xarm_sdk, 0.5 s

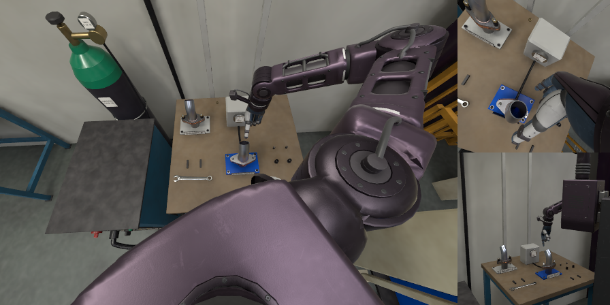R 340 -261 206, -41 44 -80, 61 -51 -60, 59, tips 13 -10 103, 13 86 105, 5 37 63, -9 33 57, -18 33 51. Base. Head -32 66. Camera 101 -35 735, 35 -21 -91, -53 -85 0
arm.set_servo_cartesian([340.3, -260.9, 206.3, -142.8, -3.5, 47.4])
arm.set_gripper_position(620)
arm.move_thumb(12.9, -9.9, 103.3)
arm.move_index(12.9, 86.2, 104.8)
arm.move_middle(5.5, 36.7, 62.7)
arm.move_ring(-8.7, 33.2, 57.1)
arm.move_little(-18.4, 33.2, 50.6)
base.move(0.0, 0.0, 0.0)
head.move(-32.1, 65.9)

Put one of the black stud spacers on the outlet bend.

arm.set_servo_cartesian([322.3, -281.8, 214.5, -148.8, -10.0, 52.7])
arm.set_gripper_position(224)
arm.move_thumb(13.0, 18.4, 104.7)
arm.move_index(12.9, 60.7, 105.1)
arm.move_middle(4.7, 36.8, 63.3)
arm.move_ring(-8.7, 33.9, 55.7)
arm.move_little(-17.3, 32.9, 50.4)
base.move(0.0, 0.1, 0.0)
head.move(-32.0, 65.9)
